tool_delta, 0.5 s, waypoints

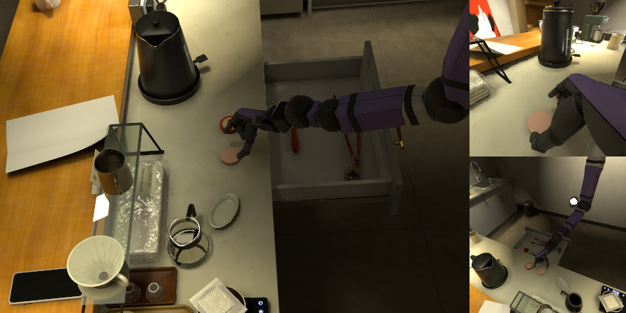R -99 1216 1036, -55 80 -23, -40 -1 92, 47, tips 15 2 122, 15 93 122, 6 36 87, -8 31 78, -18 32 70. Base. Camera 1403, -6 78 63, 100 8 0

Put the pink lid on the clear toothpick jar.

R483494537500497500501t500500499i500500500m500501500r500499500l501500500 B500500500
